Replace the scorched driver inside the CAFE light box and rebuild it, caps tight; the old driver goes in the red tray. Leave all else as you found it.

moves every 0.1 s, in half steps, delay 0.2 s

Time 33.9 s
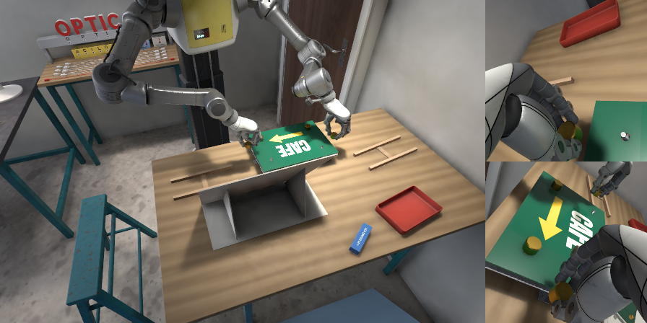C546 R503681449499600500600501507017t516534634i525568635m506567635r489547560e393608445 L593681459500600500418500557018t516467634i526434635m506432635r489453560e583641562

R467498521500536500500t497519494 L517496514499518501500t498479493
R470498521500536500500t497519494 L518498513499518501500t498479493
R470500521500536500500t497519494 L518500513500518500500t498479493
R469500522500536500500t497519494 L518500513500518500500t498479493
R469500522500536500500t496519494 L515502513500518500500t498479493
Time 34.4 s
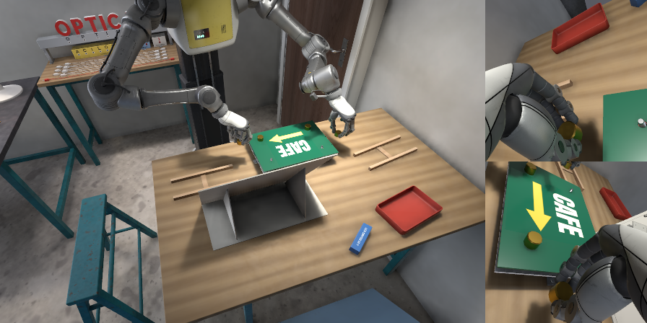C546 R495680454500600500596500474017t516534634i525568635m506567635r489547560e383619452 L598681462500600500429500570018t516467634i526434635m506432635r489453560e588637569

R469500522500536500500t496519494 L514508512500516500500t498479493
R467500521499536501500t496519494 L510520507500516500500t498479493
R469498519499536501500t496519494 L506534506499516499500t498479493
R471504519500536500500t496519494 L504540504497516500500t498479493
R476514518500536500500t496519494 L501540504499514501500t498479493
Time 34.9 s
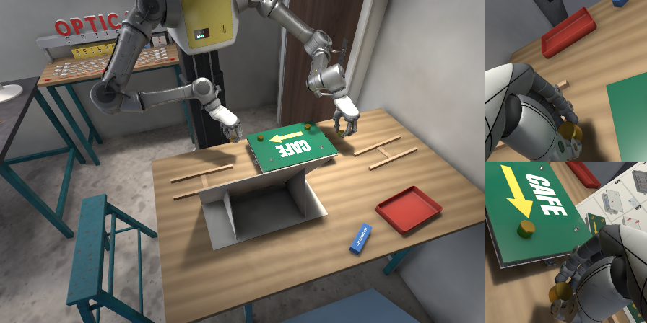C546 R487681460500600500582500443017t516534634i525568635m506567635r489547560e377630460 L603683464500600500441499581018t516467634i526434635m506432635r489453560e592635574

R484528512499536501500t496519494e515542527 L500538503500512500500t497479493
R493544507500536503500t496519494e524544527 L499534501500510500500t497479493
R497556503501536501500t495519494e526550533 L499530501500508500500t497479493
R499558501500534500500t495519494e526552539 L499528501500506500500t497479493
R499552501499532501500t495519494e526544533 L499522501499506499500t497479493
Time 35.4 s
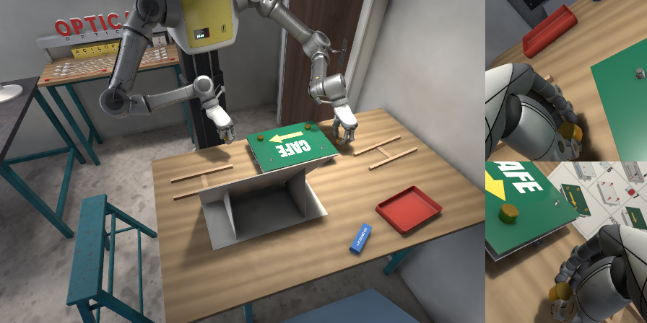C546 R482686463500600500558500418017t516534634i525568635m506567635r489547560e379641468 L603694465500600500451500587018t516467634i526434635m506432635r489453560e590637576

R499542501499526501500t495519494 L499516501t497479493
R499536501500518500500t495519494 L497512503t497479493
R499530501t495518494 L497512503t497480493m500510496
R497522503t497509498i499494499m500497499 L499508501t498491497i499504499m500505498
Rt500499500i500501500m500500501 Lt500501500i500499500m499500500
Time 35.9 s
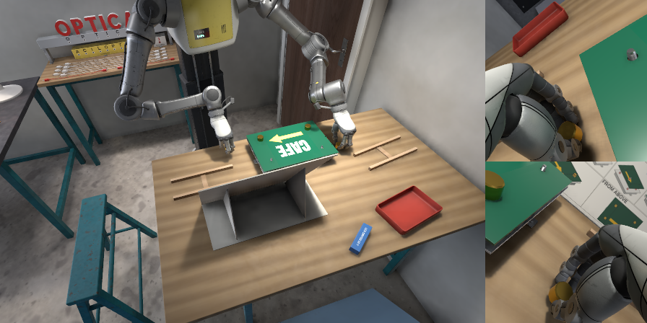C546 R482699463500600500535500406017t516534634i525568635m506567635r489547560e384652477 L603701465500600500455500589018t516467634i526434635m506432635r489453560e589639576

Rm500501500 Lm500499500
Ri500501500 Li500499500
Rt500500499i500501500m500501500 Lt500500499i500499500m500499500
Rt500499500i500502500m500502500 Lt500501500i500498500m500499500
Rt499495500i500506500m500507500r500499501 Lt499505500i500494500m500495500r500501501
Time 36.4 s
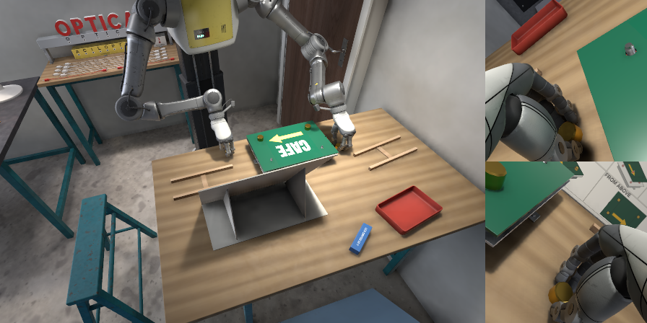C546 R482702463500600500534500406021t515531634i525569635m506568635r489547560e384653478 L604702465500600500455500589022t515469634i526433635m506431635r489453560e588640576

Rt499494500i500506500m500508500r500498505 Lt499506500i500492500m500492500r500502505
Rr500499506 Li500494500m500494500r500501506
Rr500499506 Lt500502500m500498500r500501506
Rr500499506 Lr500501505
Lr500502505
